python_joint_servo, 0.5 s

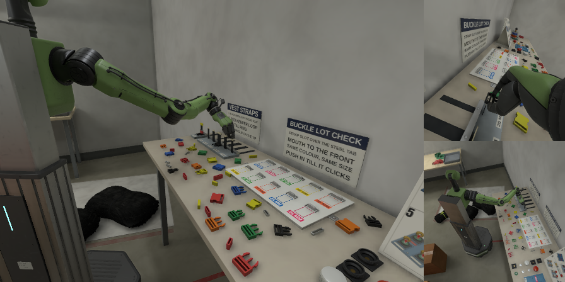R joints 29 51 58 -105 123, 393 -692 116, 13 -30 -95, -87 -50 4, 11, tips 15 29 124, 15 66 125, 6 45 62, -10 43 56. Torso joints 705. Base. Camera -666 -624 439, 95 3 -32, 3 -100 1
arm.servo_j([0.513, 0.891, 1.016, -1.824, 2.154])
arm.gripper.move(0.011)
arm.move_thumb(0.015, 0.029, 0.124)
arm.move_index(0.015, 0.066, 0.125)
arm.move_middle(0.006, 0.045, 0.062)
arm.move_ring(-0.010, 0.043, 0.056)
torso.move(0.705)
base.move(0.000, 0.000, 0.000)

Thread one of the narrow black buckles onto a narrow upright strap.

arm.servo_j([0.510, 0.885, 1.006, -1.811, 2.164])
arm.gripper.move(0.000)
arm.move_thumb(0.015, 0.037, 0.122)
arm.move_index(0.016, 0.057, 0.122)
arm.move_middle(0.006, 0.046, 0.062)
